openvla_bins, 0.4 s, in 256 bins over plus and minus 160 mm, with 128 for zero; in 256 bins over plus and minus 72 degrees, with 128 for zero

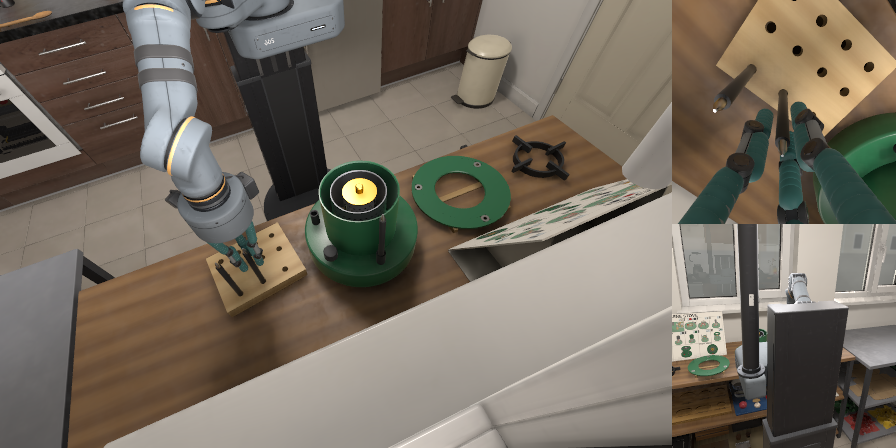R -172 70 652, 9 57 82, -38 -74 56, 22. Base. Camera 687, -9 -57 -82

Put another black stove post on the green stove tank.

128 128 128 128 128 128 14 128 128 128
